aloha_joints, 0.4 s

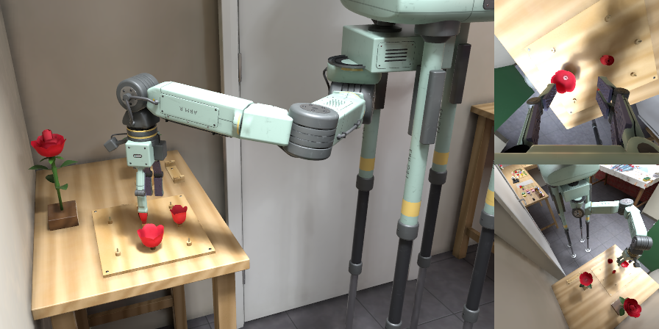R joints -61 96 82 93 84 97 -16, 751 133 117, 2 -1 -100, -29 -96 0, 70. Torso joints 619. Base. Camera 696 1138 635, -16 -90 -41, -98 18 -1
[-1.073, 1.675, 1.432, 1.628, 1.463, 1.686, -0.277, 0.58, 0.619, 0.000, 0.000, 0.000]

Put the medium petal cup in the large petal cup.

[-1.107, 1.620, 1.468, 1.602, 1.516, 1.671, -0.199, 0.58, 0.619, 0.000, 0.000, 0.000]
